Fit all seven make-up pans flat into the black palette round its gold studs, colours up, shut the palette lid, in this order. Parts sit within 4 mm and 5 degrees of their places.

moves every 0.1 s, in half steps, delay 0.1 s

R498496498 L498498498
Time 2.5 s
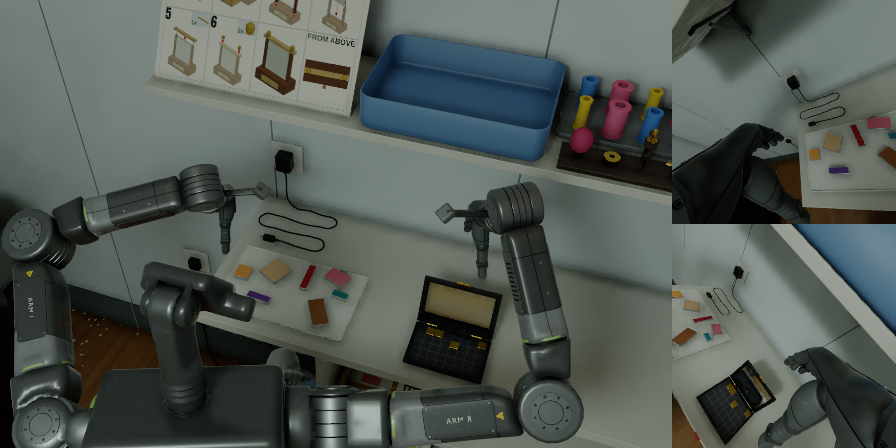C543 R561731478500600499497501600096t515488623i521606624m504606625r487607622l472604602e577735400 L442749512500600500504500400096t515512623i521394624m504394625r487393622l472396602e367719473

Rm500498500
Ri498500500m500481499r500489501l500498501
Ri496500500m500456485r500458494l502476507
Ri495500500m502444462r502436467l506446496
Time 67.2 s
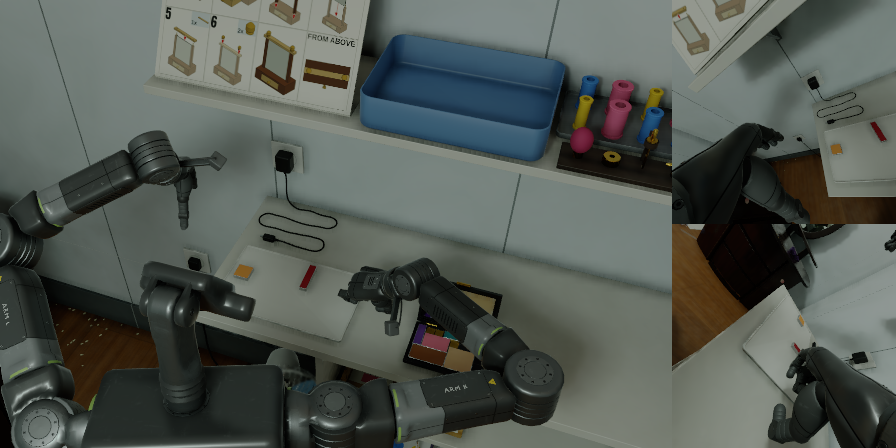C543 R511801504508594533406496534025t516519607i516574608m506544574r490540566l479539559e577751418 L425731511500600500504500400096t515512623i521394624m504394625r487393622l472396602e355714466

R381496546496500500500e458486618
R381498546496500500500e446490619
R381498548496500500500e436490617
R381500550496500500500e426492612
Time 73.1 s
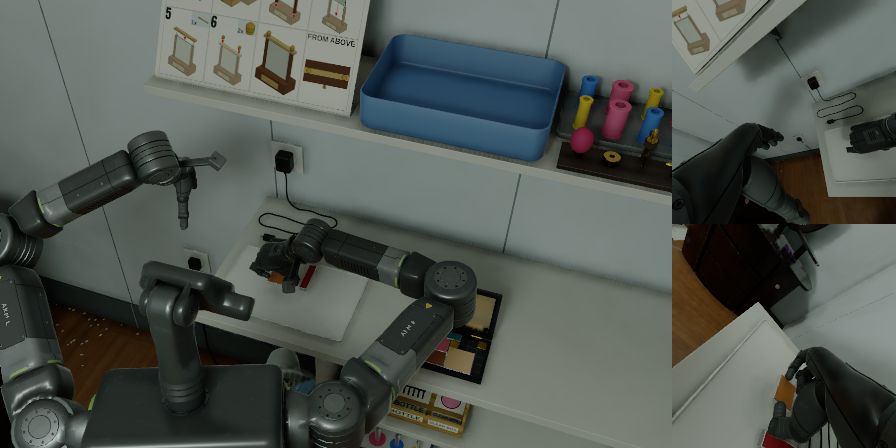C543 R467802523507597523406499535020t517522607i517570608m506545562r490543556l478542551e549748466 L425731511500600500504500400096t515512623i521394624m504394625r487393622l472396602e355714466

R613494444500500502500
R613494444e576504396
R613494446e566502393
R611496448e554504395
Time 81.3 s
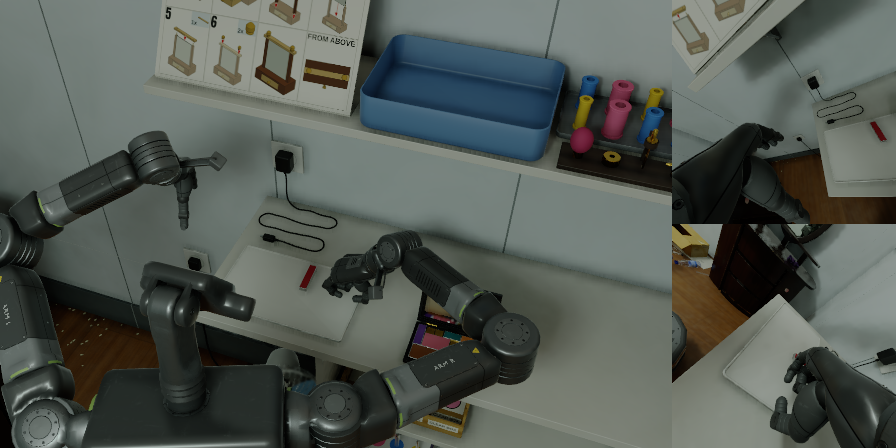C543 R501801510501600507406499533011t517528606i518565608m506544574r490540566l479539559e571750437 L425731511500600500504500400096t515512623i521394624m504394625r487393622l472396602e355715466

R413512588494498502500
R421518588494500502500
R432522579496500500500
R453526556496500500500
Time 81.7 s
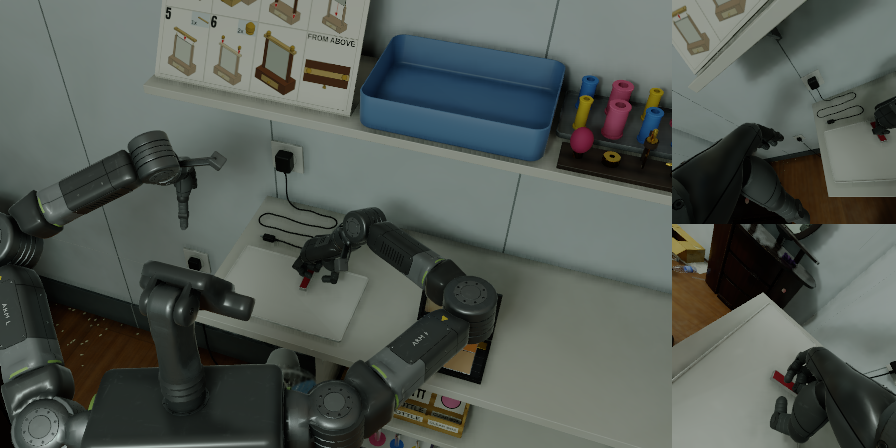C543 R485804527500600501405500532011t517528606i518565608m506544574r490540566l479539559e557750458 L425731511500600500504500400096t515512623i521394624m504394625r487393622l472396602e355714466

R474522533
R489514513
hold
R500500498
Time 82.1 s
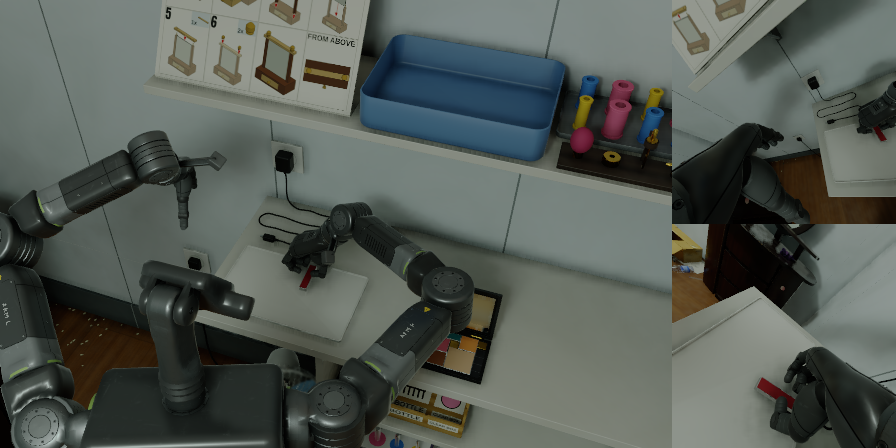C543 R480808534500600500405500532011t517528606i518565608m506544574r490540566l479539559e549753467 L425731511500600500504500400096t515512623i521394624m504394625r487393622l472396602e355714466

hold
hold
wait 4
R500502496
R502506496
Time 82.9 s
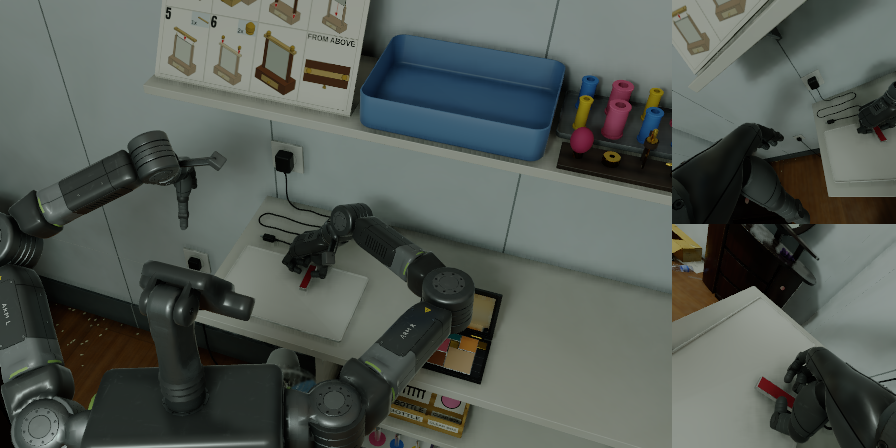C543 R480809534500600500405500532011t517528606i518565608m506544574r490540566l479539559e549753466 L425731511500600500504500400096t515512623i521394624m504394625r487393622l472396602e355714466

R502510496500502500500
R500510498
R498508498
R498504498
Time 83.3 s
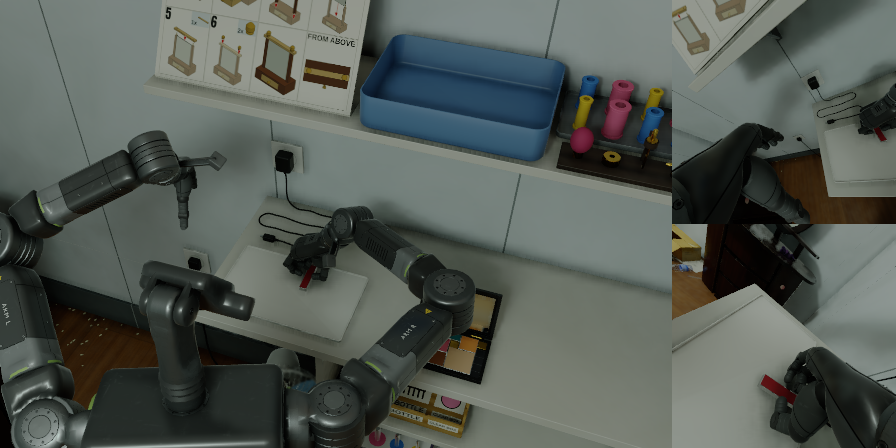C543 R480811533500600500406500533011t517528606i518565608m506544574r490540566l479539559e549754466 L425731511500600500504500400096t515512623i521394624m504394625r487393622l472396602e355714466

hold
hold
Rt500505500i500495500
hold
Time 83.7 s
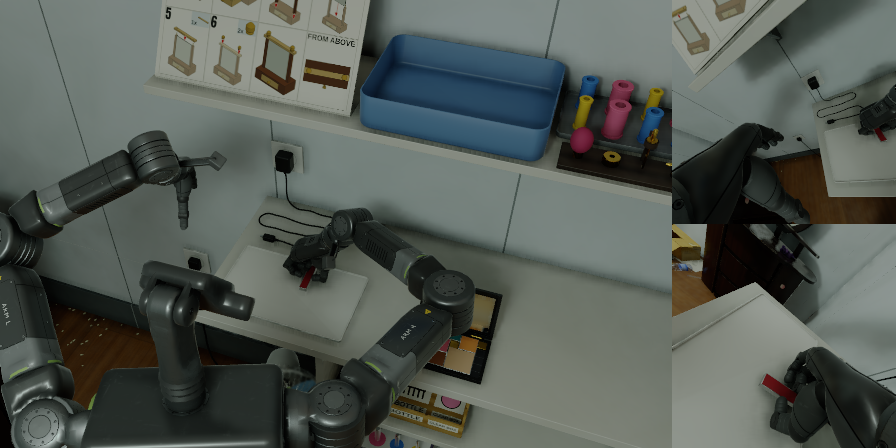C543 R480811533500600500406500533011t517528606i518565608m506544574r490540566l479539559e549754466 L425731511500600500504500400096t515512623i521394624m504394625r487393622l472396602e355714466

Ri500495500
Ri501495500
Rt500499499i500498499
Rt501501498i501496497m500500498r500501498l500500498
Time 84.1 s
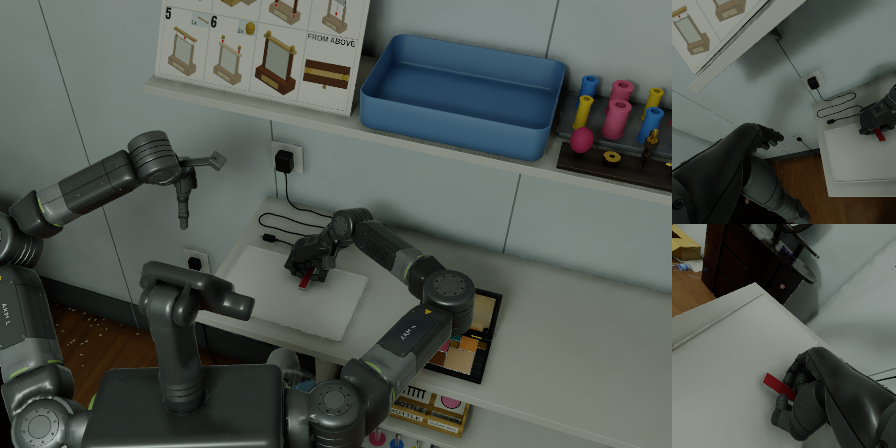C543 R480811533500600500406500533006t517532607i518561609m506543574r490540566l479539559e549754466 L425731511500600500504500400096t515512623i521394624m504394625r487393622l472396602e355714466

Rt501505497i501495496m500500497r500500497
Ri501496498m500500497l501500497
Rt500506498i501494498m500500497r500500497
Rm500500497r500500497l501501498
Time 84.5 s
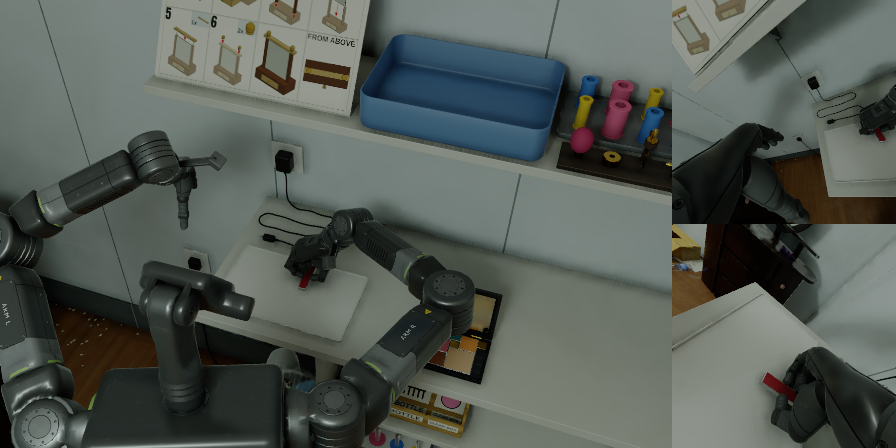C543 R480811533500600500406500533005t518532606i518561608m506543571r490540564l479539557e549754466 L425731511500600500504500400096t515512623i521394624m504394625r487393622l472396602e355714466

Ri501493497m500500497r500500497l501501498
Rm500500497r500500497l500500498
Rm500500497r500500497l500500498
hold
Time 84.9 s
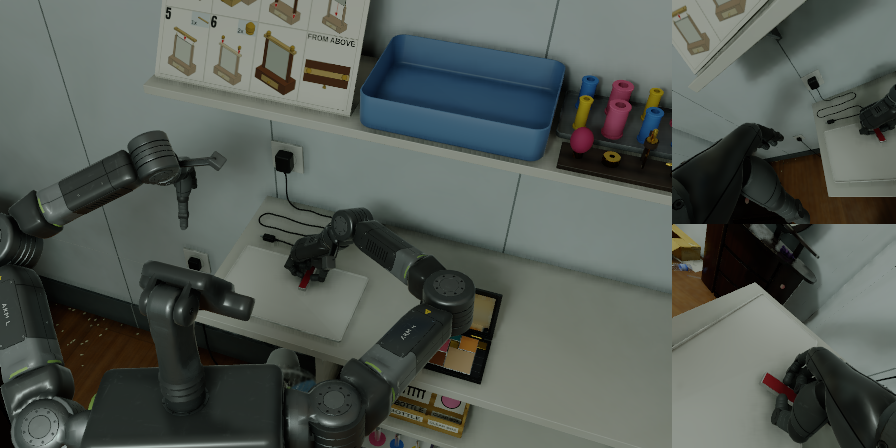C543 R480811533500600500406500533005t518532606i518561608m506544567r490540560l479540554e549754466 L425731511500600500504500400096t515512623i521394624m504394625r487393622l472396602e355714466

Rm500500497r500501498l500501498
hold
R500500498
Rm500501498r499501498l500501499
hold
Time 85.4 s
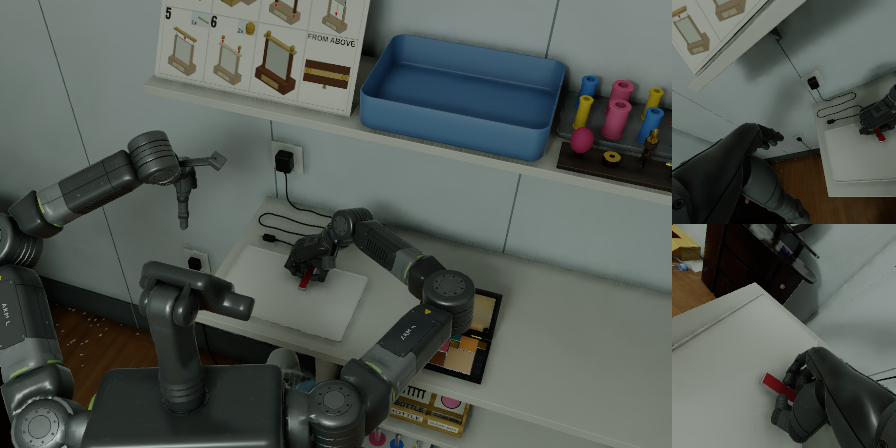C543 R480811533500600500406500533006t518532606i518561608m506544563r490541557l478541552e549754466 L425731511500600500504500400096t515512623i521394624m504394625r487393622l472396602e355714466

hold
R500486498m500501500r500502499
R502472494e504482498
R515462483
R532464466502500502500
